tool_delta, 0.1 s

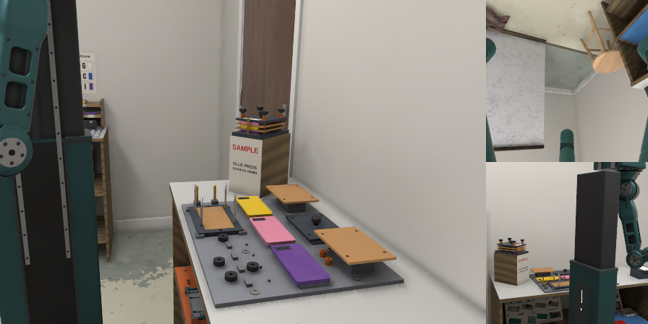R -523 201 426, 33 89 -31, 94 -29 17, 148, tips 0 -84 153, 73 42 153, -73 42 153. Base. Camera 425, 1 24 97, 100 -3 0

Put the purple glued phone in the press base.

R501500500t500500500 B500500556
